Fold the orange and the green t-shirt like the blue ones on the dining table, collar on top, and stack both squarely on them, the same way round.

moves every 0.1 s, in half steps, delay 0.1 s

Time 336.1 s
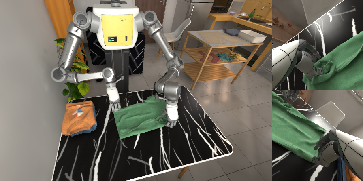C542 R472667394500600500531500405022t515532634i525570635m506570635r488570631e377630431 L551666370489594533470465589036t514476635i525423636m506423636r489423632e575619461

L499500502
hold
L499500502
hold
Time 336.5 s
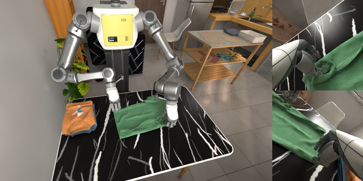C542 R472667394500600500531500405022t515532634i525570635m506570635r488570631e377630431 L551667370489594532470466589036t514476635i525423636m506423636r489423632e575620461

L500500503
hold
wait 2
L497504503
L498510506500502500500
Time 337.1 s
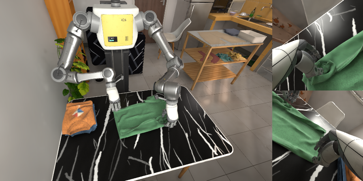C542 R472667394500600500531500405022t515532634i525570635m506570635r488570631e377630431 L551667370489594532470466589036t514476635i525423636m506423636r489423632e575620461

L498514506
L498512506
L498512506
L499512507
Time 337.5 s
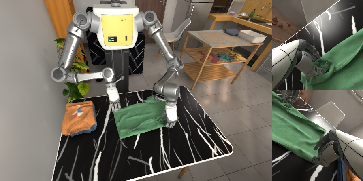C542 R472667394500600500531500405022t515532634i525570635m506570635r488570631e377630431 L550670371489594533471466589036t514476635i525423636m506423636r489423632e575621462

L499508504
hold
hold
L500498503
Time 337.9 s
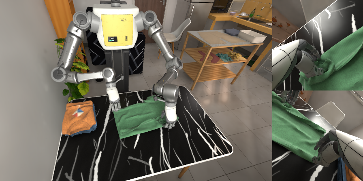C542 R472667394500600500531500405022t515532634i525570635m506570635r488570631e377630431 L550672371489594533471466589036t514476635i525423636m506423636r489423632e575622463

hold
hold
L500496503
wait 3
Lt501494500i500505500m500504500r500504500
Lt501492500i500506500m500506500r500506500
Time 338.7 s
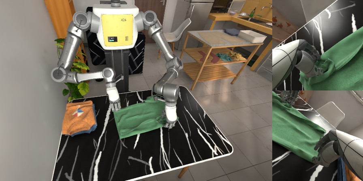C542 R472667394500600500531500405022t515532634i525570635m506570635r488570631e377630431 L550672372489594533471466589036t514475635i525424636m506423636r489423632e575622463

Lt501493500i500506500r500506500
Lt501494500i500506500m500506500r500506500
Lt501495500i500506500m500506500r500506500
Lt501495500i500507500m500506500r500506500
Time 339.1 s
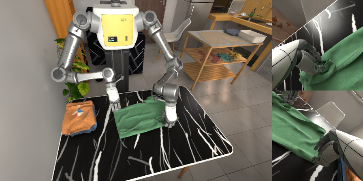C542 R472667394500600500531500405022t515532634i525570635m506570635r488570631e377630431 L550672372489594533471466589018t516466635i525432636m506431636r489431632e575622463

Lt501495500i500507500m500506500r500506500
Lt501495500i500507500m500506500r500506500
Lt501495500i500507500m500506500r500506500
Lt501495499i500507499m500506499r500506500
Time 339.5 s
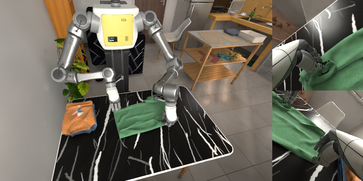C542 R472667394500600500531500405022t515532634i525570635m506570635r488570631e377630431 L550672372489594533471466589004t517460635i525440636m506439636r489439632e575622463

Lt501495500i500508499m500506500r500506499
Lt501496500m500505500r500506499
Lt501495500m500506500
Lt501493499m500503499
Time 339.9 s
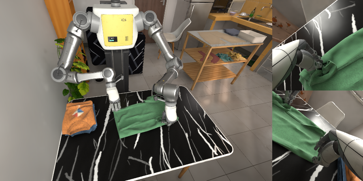C542 R472667394500600500531500405022t515532634i525570635m506570635r488570631e377630431 L550672372489594533471466589000t517457635i526447635m506445636r489447631e575622463

Lt502479492i496510496m500507496
Lt505463482i494519491m499512493
Lt507453471i492526485m498516490
Lt507454472
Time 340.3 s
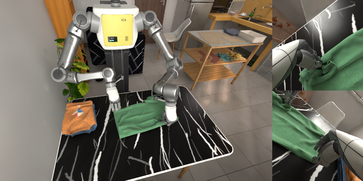C542 R472667394500600500531500405022t515532634i525570635m506570635r488570631e377630431 L550672372489594533471466589000t518455635i524447635m507445637r489448631e575622463

Lt506456472m498515491
Lt506456473i492526486
Lt506457473
Lt506458474i491527485
Lt506458474
Lt506458474
Lt506458474
Lt506458474
Lt506458474
Lt506458474
Lt506458474
Lt506458474
Lt506458474
Lt506458474
Lt506458474
Lt506458474
Lt506458474
Lt506458474
Lt506458474
L498494506494500498500t506458474
L496486515485500496500t506458474
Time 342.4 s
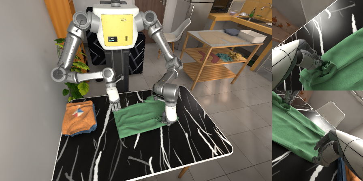C542 R472667394500600500531500405022t515532634i525570635m506570635r488570631e377630431 L550672372490594532471466589000t518451634i526446636m507447636r489448631e575622463

L494480521481500495500t506458474
L492478522481500495500t506459474
L492480522481500492500t505460474m499509494
L492484522481500492500t505461475m500502499
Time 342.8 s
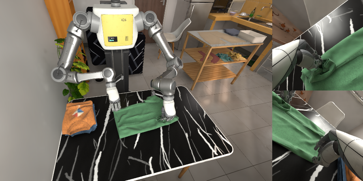C542 R472667394500600500531500405022t515532634i525570635m506570635r488570631e377630431 L549668374493598521470478593000t519449633i527445636m506458629r489448631e578625470

L493488525478500492500t505461475
L493490528477500494500t505461475
L492492529477500494500t499505501i498503499m501487506r500498500e510518544
L490492528478500492500i498501499r500497500
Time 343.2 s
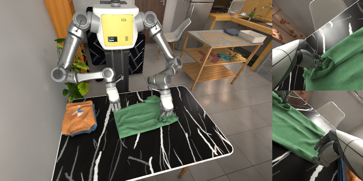C542 R472667394500600500531501405022t515532634i525570635m506570635r488570631e377630431 L548665379499600502469498595000t519449633i527444636m505458629r489448631e580629479

L492494522482500493500
L495498512t503486494i497511496m500498501
Lt504480491i496514494m500501500
Lt503487494i497511495m500499501
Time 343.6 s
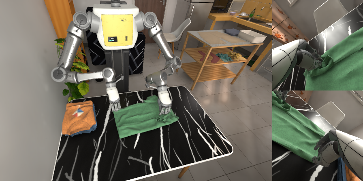C542 R472667394500600500531500405022t515532634i525570635m506570635r488570631e377630431 L547665383503600492469509595000t519450633i527443636m506451632r489445631e581632487

Lt501496498i498506497m500496502
Lt500502500i499503499m500494503
hold
L500498497502500501500t500503500i499502500m500494503r500498501
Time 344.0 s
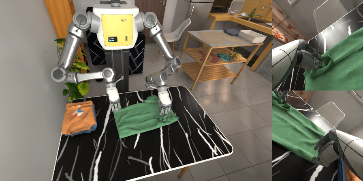C542 R472667394500600500531500405022t515532634i525570635m506570635r488570631e377630431 L547665383503600492469508595000t518451633i527442636m506451633r489445631e581632487

L502496488507500504500t498512501i500493501m500487503r500490501
L504494483515500504500t496525502i501482501m500476504r500484501
L505492478517500504500t495528501i500476501m500475503r500482500
L503492477518500507500t497518500i499482499m500484500r500489499
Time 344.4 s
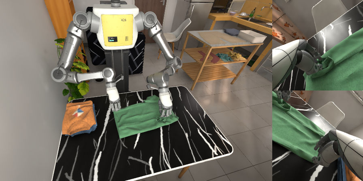C542 R472667394500600500531500405022t515532634i525570635m506570635r488570631e377630431 L548664380500600499469501595022t515469634i527430638m506432636r489432632e581631483

L502492478518500507500i499493498m500491499r500489499
L504492480516500505500
L504492480516500505500i499500499
L504494480517500504500t500499500m501499500
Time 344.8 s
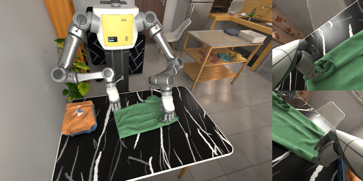C542 R472667394500600500531500405022t515532634i525570635m506570635r488570631e377631431 L548663375496599513469486594046t513481634i526418636m506419636r489419631e580626474

L504494480516500505500
L503498484516500505500i500501500
L501510493516500505500t500499500
L500520500513500503500
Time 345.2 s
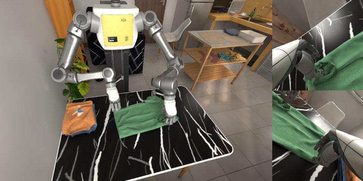C542 R472667394500600500531500405022t515532634i525570635m506570635r488570631e377631431 L549663372492596526470473591045t514480634i525418635m507418636r489418631e578622465

L499524504509500502500
L499524507506500502500
L499524507
L498520506
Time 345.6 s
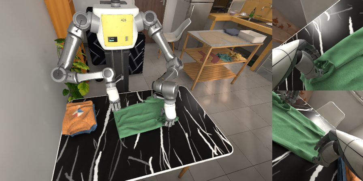C542 R472667394500600500531500405022t515532634i525570635m506570635r488570631e377631431 L549669373489594532471466589045t514480634i525419635m507418636r489418631e576622463

L498512506
hold
hold
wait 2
L498496509
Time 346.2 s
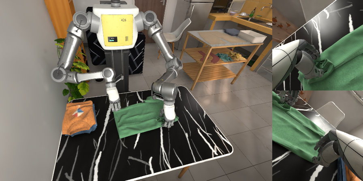C542 R472667394500600500531500405022t515532634i525570635m506570635r488570631e377631431 L548671373490594532471466589045t514480634i525419635m507418636r489418631e575623464

L496496515e506498505
L495498519
L494498521
L495498519
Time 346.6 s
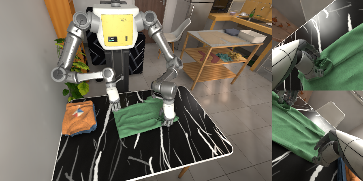C542 R472667394500600500531500405022t515532634i525570635m506570635r488570631e377630431 L548671376490594532471466590045t514480634i525419635m507418636r489418631e576623466

L495498519500498500500
L495498519
L493498518
L493498518497500500500
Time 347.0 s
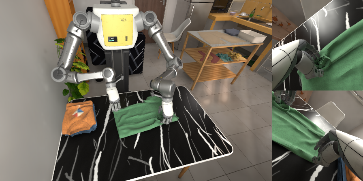C542 R472667394500600500531500405022t515532634i525570635m506570635r488570631e377630431 L547671379489594532470467589045t514480634i525419635m507418636r489418631e577625469

L494498521496500499500
L494498521497500497500
L492498519497500497500
L493498518496500499500
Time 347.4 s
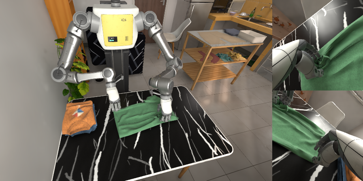C542 R472667394500600500531500405022t515532634i525570635m506570635r488570631e377630431 L545671383490595529470469590045t514480634i525419635m507418636r489418631e578627472

L494500521
L494498521497500500500
L495498519496500499500
hold
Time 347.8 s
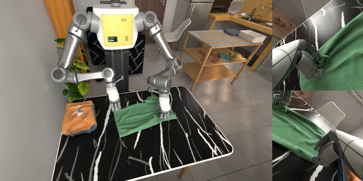C542 R472667394500600500531500405022t515532634i525570635m506570635r488570631e377630431 L544671387491596527469472591045t514480634i525419635m507418636r489418631e579629476

hold
hold
L499498502
hold
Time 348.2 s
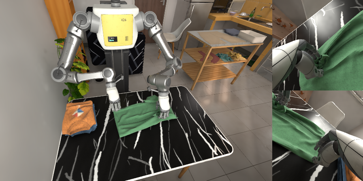C542 R472667394500600500531500405022t515532634i525570635m506570635r488570631e377630431 L544671388491596526469473591045t514480634i525419635m507418636r489418631e579629478

hold
L499500502
L499504502501502498500
L499508502
L499506502
